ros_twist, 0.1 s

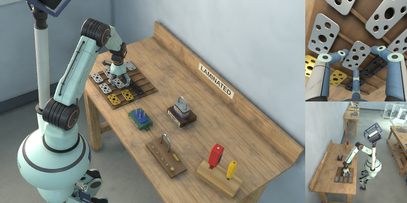R 322 390 16, 0 0 -100, 94 33 0, 68, tips 0 -29 148, 41 25 147, -41 24 147. Base. Camera -16 -995 1317, 26 65 -71, 94 -33 5

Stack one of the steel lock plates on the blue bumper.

twist: {linear: {x: 0.000, y: 0.000, z: 0.000}, angular: {x: 0.00, y: 0.00, z: 0.00}}
gripper: {position: 0.053}
thumb: {thumb_x: 0.000, thumb_y: 0.008, thumb_z: -0.011}
index: {index_x: 0.000, index_y: 0.000, index_z: 0.000}
middle: {middle_x: 0.000, middle_y: 0.000, middle_z: 0.000}
cmd_vel: {linear: {x: 0.000, y: 0.000}, angular: {z: 0.00}}
